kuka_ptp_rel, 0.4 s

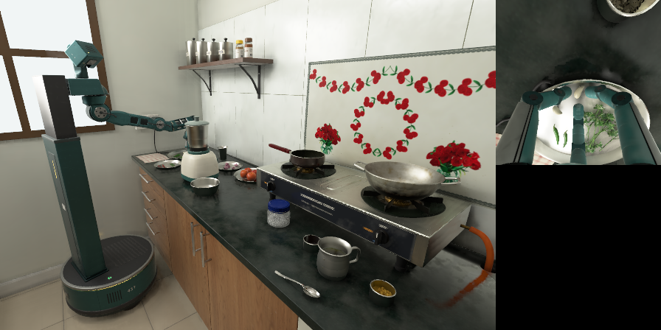R joints 7 67 29 40 -92 97, 681 -5 20, 0 0 -100, -20 -98 0, 26, tips 0 -21 152, 18 11 153, -18 10 152. Torso joints 525. Base. Camera -473 -1581 503, 72 63 -30, 65 -76 0

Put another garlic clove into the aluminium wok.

PTP_REL {A1 0.00, A2 -0.02, A3 0.05, A4 0.00, A5 -0.02, A6 0.02}
GRIP(15.9)
SET_thumb({thumb_x 0.0, thumb_y 4.1, thumb_z -0.4})
SET_index({index_x -4.8, index_y -2.8, index_z -1.6})
SET_middle({middle_x 4.5, middle_y -2.3, middle_z -1.3})
